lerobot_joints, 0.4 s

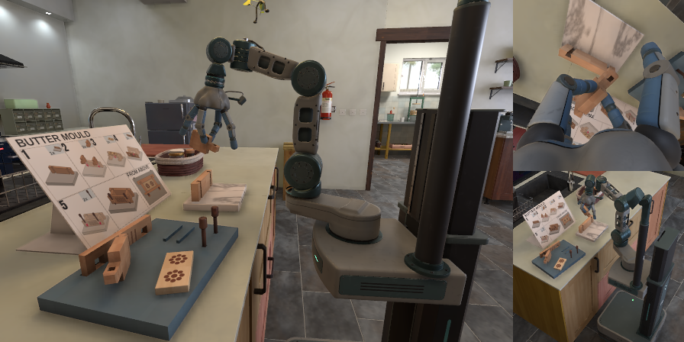R joints 31 -20 -9 89 -33 89 -50, 512 -103 225, 18 -3 -98, 30 95 3, 13, tips 0 -16 156, 97 0 156, 0 16 157, -97 0 156. Torso joints 532. Base. Camera 283 723 323, 8 -97 -24, -100 -8 0
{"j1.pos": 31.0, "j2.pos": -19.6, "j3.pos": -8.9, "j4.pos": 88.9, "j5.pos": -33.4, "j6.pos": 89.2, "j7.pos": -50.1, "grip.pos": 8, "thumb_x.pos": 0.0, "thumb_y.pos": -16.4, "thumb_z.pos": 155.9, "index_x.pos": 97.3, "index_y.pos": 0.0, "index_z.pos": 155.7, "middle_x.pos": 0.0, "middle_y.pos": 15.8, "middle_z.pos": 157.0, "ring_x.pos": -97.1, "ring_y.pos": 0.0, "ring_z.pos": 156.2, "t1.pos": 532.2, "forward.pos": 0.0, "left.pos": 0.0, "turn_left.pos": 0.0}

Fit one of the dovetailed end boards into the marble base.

{"j1.pos": 49.3, "j2.pos": -45.5, "j3.pos": 0.5, "j4.pos": 80.0, "j5.pos": -11.2, "j6.pos": 94.6, "j7.pos": -71.2, "grip.pos": 0, "thumb_x.pos": 0.0, "thumb_y.pos": 1.7, "thumb_z.pos": 145.8, "index_x.pos": 96.9, "index_y.pos": 0.0, "index_z.pos": 155.9, "middle_x.pos": 0.0, "middle_y.pos": -14.1, "middle_z.pos": 137.0, "ring_x.pos": -97.0, "ring_y.pos": 0.0, "ring_z.pos": 156.3, "t1.pos": 532.1, "forward.pos": 0.0, "left.pos": 0.0, "turn_left.pos": 0.0}
